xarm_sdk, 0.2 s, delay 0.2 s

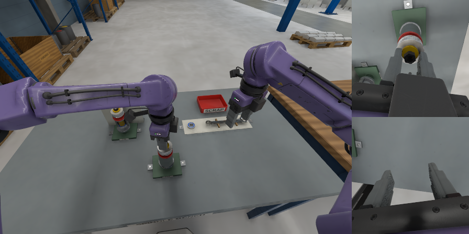R 439 -264 227, 0 0 -100, 36 -93 0, 62. L 408 -3 181, 0 0 -100, -96 28 0, 30. Base. Head -7 46. Camera 130 -10 588, 69 -8 -72, -12 -99 0
right.set_servo_cartesian([439.1, -264.0, 227.4, 179.9, -0.1, 20.8])
right.set_gripper_position(562)
left.set_servo_cartesian([407.7, -3.2, 180.8, 179.9, -0.1, -106.0])
left.set_gripper_position(270)
base.move(0.0, 0.0, 0.0)
head.move(-6.9, 45.9)

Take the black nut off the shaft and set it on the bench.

right.set_servo_cartesian([439.1, -264.0, 227.6, 179.9, -0.1, 20.8])
left.set_servo_cartesian([408.0, -3.5, 179.9, 179.9, -0.1, -164.3])
